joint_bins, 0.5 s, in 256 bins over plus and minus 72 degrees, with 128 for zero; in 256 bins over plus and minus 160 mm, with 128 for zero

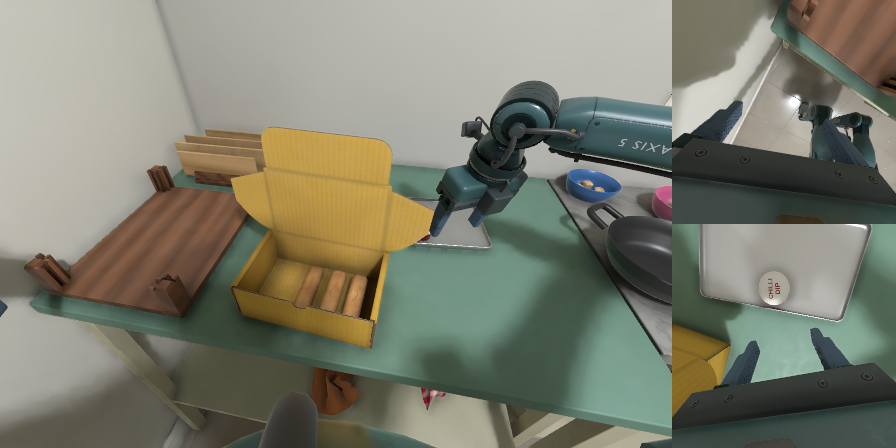R joints 104 60 -101 110 -91 79 -140, 470 -264 99, 20 4 -98, 19 -98 0, 72. L joints 127 87 -114 113 96 -101 26, 355 426 133, 0 0 -100, 0 -100 0, 110. Torso joints 316. Base. Head -7 41. Camera 113 -10 432, 75 -9 -66, -12 -99 0

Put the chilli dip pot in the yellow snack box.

122 112 129 100 131 122 107 167 128 128 128 128 128 128 128 255 128 128 128 128 128 128
